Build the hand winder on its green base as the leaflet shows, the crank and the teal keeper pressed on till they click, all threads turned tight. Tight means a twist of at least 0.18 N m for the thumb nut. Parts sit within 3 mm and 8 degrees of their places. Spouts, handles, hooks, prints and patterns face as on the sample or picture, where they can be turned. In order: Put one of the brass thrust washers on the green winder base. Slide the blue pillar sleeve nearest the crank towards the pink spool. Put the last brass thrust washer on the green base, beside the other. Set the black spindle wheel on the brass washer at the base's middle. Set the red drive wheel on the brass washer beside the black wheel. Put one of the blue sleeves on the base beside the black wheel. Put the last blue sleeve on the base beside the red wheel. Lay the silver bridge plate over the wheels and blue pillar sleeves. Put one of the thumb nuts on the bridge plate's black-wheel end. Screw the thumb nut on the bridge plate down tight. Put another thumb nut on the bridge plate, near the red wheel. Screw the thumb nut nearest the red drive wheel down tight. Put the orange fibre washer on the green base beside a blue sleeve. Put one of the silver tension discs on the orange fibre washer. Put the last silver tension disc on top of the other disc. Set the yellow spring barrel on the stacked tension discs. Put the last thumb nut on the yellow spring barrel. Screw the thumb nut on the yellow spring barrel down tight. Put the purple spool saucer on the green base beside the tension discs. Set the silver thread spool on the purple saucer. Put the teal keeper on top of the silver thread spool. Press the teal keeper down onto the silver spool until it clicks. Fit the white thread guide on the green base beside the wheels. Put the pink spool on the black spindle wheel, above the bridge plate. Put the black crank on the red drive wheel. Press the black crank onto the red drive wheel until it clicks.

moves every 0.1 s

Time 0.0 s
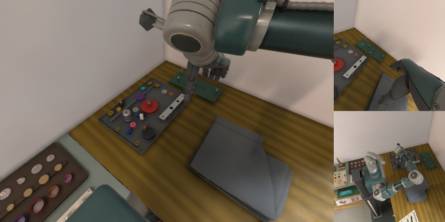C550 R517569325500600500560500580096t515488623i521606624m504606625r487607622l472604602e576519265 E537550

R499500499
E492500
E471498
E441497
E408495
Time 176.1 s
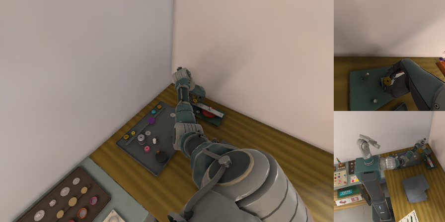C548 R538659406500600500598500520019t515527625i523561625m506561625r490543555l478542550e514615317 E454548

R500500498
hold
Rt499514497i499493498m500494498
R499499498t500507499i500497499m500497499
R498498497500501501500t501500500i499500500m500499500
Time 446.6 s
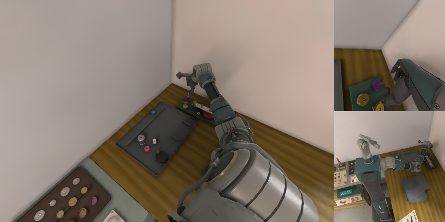C548 R529648419500600499489501599029t516517607i516577607m506543574r490540566l479539560e552609315 E454548

R500481498
hold
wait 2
Rt500500501i500501502m500500501
Rt501496508i500507511m499501512
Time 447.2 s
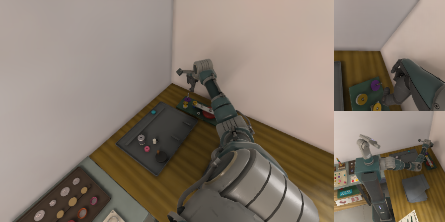C548 R529645418500600499488501599029t516517607i516577607m506543574r490540566l479539560e553608316 E454548

Rt502487515i502518517m498512533
Rt498477515i505524514m499542547
Rt499477509i507519506m501555539
Rm502550518
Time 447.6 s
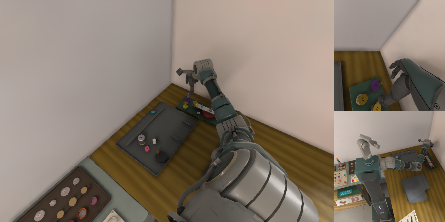C548 R529645418500600499488501599079t516495624i520603625m505577623r490540566l479539560e553608316 E454548

Rt499493500i504503500m502529503
Rt499497499
hold
hold
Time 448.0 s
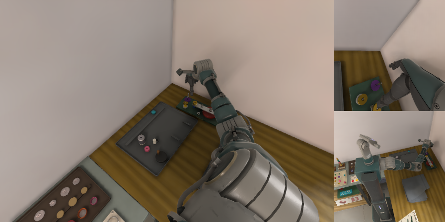C548 R529645418500600499488501599096t515488623i524604625m507606626r490540566l479539560e553608316 E454548

R490499487500498500500t500504501i500499500
R478499475501496500500t500503501i500499500m500497500
R469499464501494500500
R465498458500493500500
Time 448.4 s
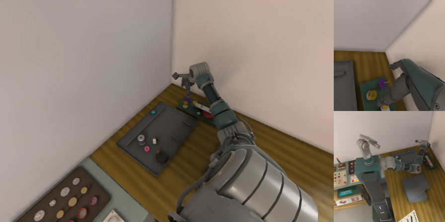C548 R522645410500600500484500599096t515491624i524599626m507604626r490540566l479539560e554613310 E454548

R464498456499493500500
R463499456500493500500i500504499e504512483
R463500457500492500500
R463500457500492500500
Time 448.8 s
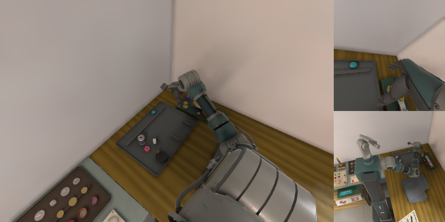C548 R508644395500600500475500597096t515491624i524600626m507603626r490540566l479539560e556619302 E454548

R463500456499493500500
R463499456499493501500
R464499457500492500500
R463499457500492500500t500504501i500499500m500498500
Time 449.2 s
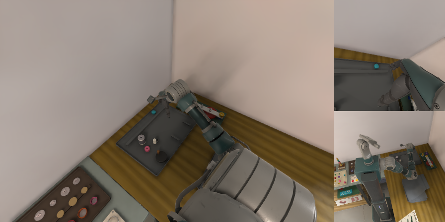C548 R491644375500600500463500593096t515491624i524602625m507603626r490540566l479539560e555624297 E454548

R463499457500493500500t500510501i500493500m500492500
R464500457499493500500t500513500i500490500m500489500
R466501459499493500500t500510500i500489500m500489500
R468502462500493500500t500509500i500490500m500488500
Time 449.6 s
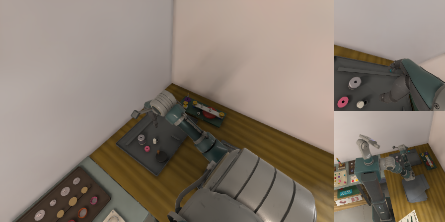C548 R476644358500600500454500589074t515503625i523592626m506593626r490540566l479539560e550628293 E454548

R473503468500495500500t500511500i500489500m500488500
R478504474500496501500t500512500i500490500m500488500
R483506480500496501500t500509500i500490500m500495500
R487508484500497500500t500502500i500496500m500495500
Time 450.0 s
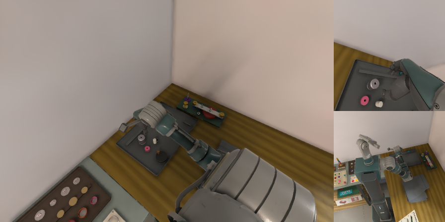C548 R466646347500600500448499585049t515515625i523580626m506580626r490540566l479539560e546631290 E454548

R492512489t500502500i500496500m500497500
R495516493500499500500m500497499
R498519496t500509499i500494499m500495499r500500498l500501498
R500517498t500502499i500498499m500498499r500501500l500501500
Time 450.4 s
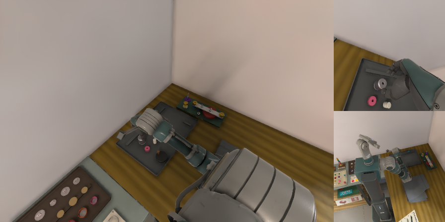C548 R464651344500600500446500584045t515517625i523576626m506576625r490540566l479539560e546632287 E454548

R500511499t500499500i500501500m500500501r500500501
Rr500500501l500500501
Rt500498500
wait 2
Rm500500499
hold
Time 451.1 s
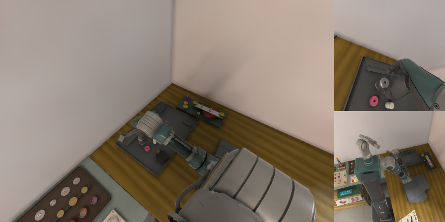C548 R464655344500600500446500584043t515518624i523576626m506576626r490540566l479540559e546632285 E454548

hold
hold
R502505499
R503510498
R502512498
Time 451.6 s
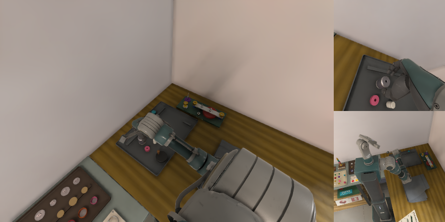C548 R464658343500600500446500584043t515518624i523576626m506576625r490540566l479540559e547632285 E454548

R500510499
R500508499
R500506499
hold
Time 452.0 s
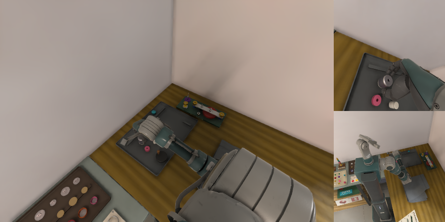C548 R464661344500600500446500584043t515518624i523576626m506576625r490540566l479540559e548633283 E454548

hold
hold
Rt500505500i500494499m500496500
Ri500494499
Ri500495500m500496500
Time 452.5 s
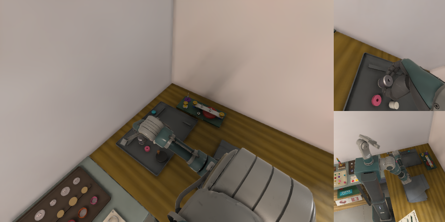C548 R464661344500600500446500584035t515522624i523571625m506573625r490540566l479540559e548633283 E454548

Rt500503500i500497500m500496500
Rt500503500i500497500m500496500
Rt500503500i500496500m500496500
Rt500504500i500496500m500496500
Rt500499500i500501500m500496500
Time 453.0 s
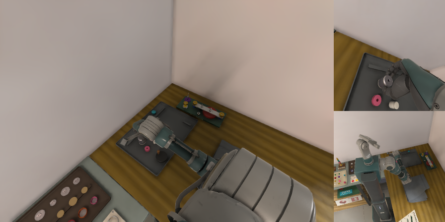C548 R464661344500600500446500584029t515524624i524568625m506568625r490540566l479540559e548633283 E454548

Rt500501500i500499500m500501500
R500500499t500507498i500497499m500499499r500500499l500500499
Rt501513497i499494499m500497498r500500497l500500497
Rt501511498i499495499
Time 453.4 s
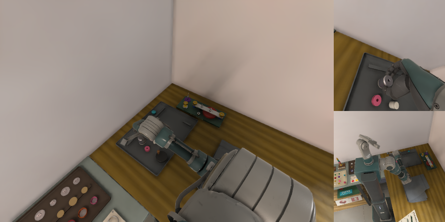C548 R464661344500600500446500584028t515525624i524568625m506568625r490540565l479540558e548633283 E454548

Rm500495499r500500497l501500497
Ri499494499r500500497l501501498
Rr500500497l501501498
Rt501510498r500500497l500500498
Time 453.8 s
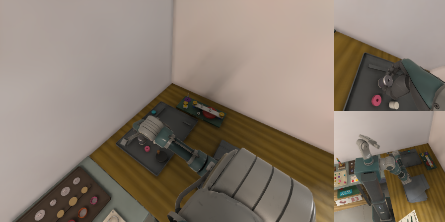C548 R464661344500600500446500584027t515525624i523568625m507567625r490540561l479540555e547633283 E454548

Rr500500497l500500498
R500496498t501511497l500500498
R500490498r500501497l500501498
R500478499l500501498
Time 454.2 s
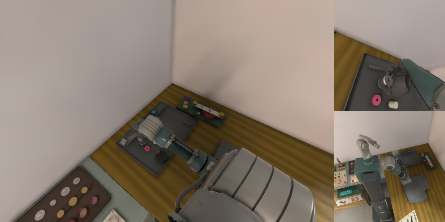C548 R464660343500600500446500584027t515525624i523568626m507567625r490540558l479541553e547633283 E454548

R500466499t501511498i499493498
R504457503m499495498r499501499l500501499
R510453510
R519460520t501513497r499502499
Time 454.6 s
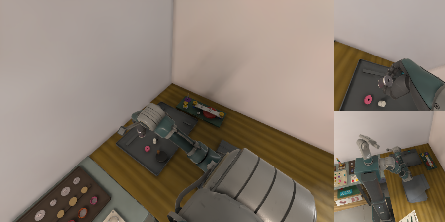C548 R466643346500600500446499584027t515525624i523567625m506567625r490541556l478542551e546630291 E454548

R529475532
R535489539
R537496542
R537498542
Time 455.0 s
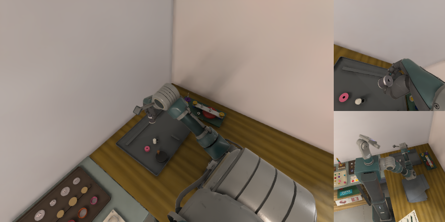C548 R480637361500600500446500584027t515525624i523567625m506567625r490543556l478542551e553624297 E454548

R538499542
R538498542
R538498542
R537498542
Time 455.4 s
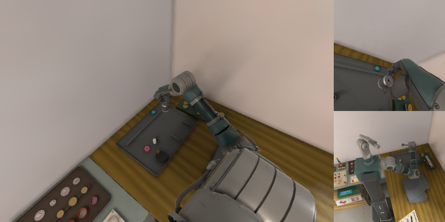C548 R496637379500600500446500584027t515525624i523567625m506567625r490543556l478542551e559618301 E454548

R537499542
R537499542
R538498542
R537498540
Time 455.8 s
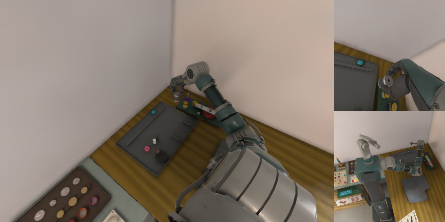C548 R511637398500600499446500584027t515525624i523567625m506567625r490543556l478542551e561611308 E454548

R535499537
R530501532501501500500
R524501526t500513497m501495498
R519502520
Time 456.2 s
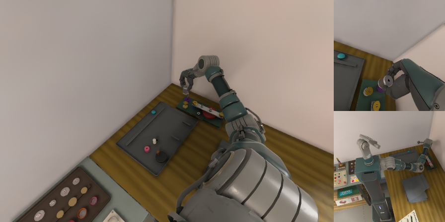C548 R524638412500600500447500585027t515525624i523567625m506567625r490543556l478542551e560604315 E454548

R515502515
R510506510
R506510505
R502510501
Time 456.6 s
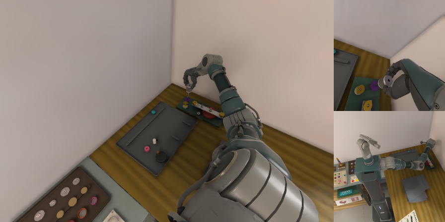C548 R529641417500600500447500585027t515525624i523567625m507567625r490543556l478542551e558602318 E454548

R500505498
hold
R500499498
hold
hold
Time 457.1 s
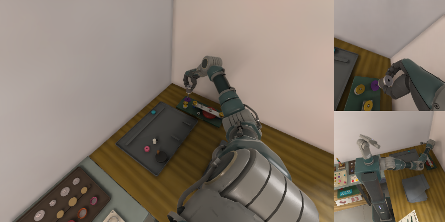C548 R529642417500600500447500585027t515525624i523567625m507567625r490543556l478542551e557602318 E454548

hold
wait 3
R500502499499500500500
R500506500497500500500
R500506500
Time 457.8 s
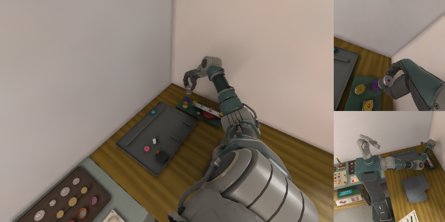C548 R529644418500600498447502585027t515525624i523567625m507567625r490543556l478542551e556602319 E454548

R500504500
R500503498
R500502498
R500501498
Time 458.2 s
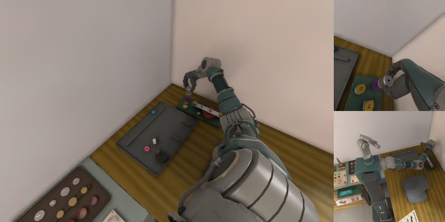C548 R529646418500600497447502585027t515525624i523567625m507567625r490543556l478542551e555602319 E454548

R500500498
hold
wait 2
R500504498
R500510498t502513497
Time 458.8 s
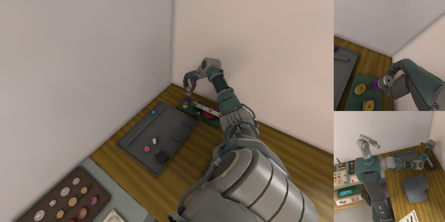C548 R529647418500600497447502585027t515525624i523567625m507567625r490543556l478542551e555602319 E454548

R500514498
R500515498
R500515498
R500515498
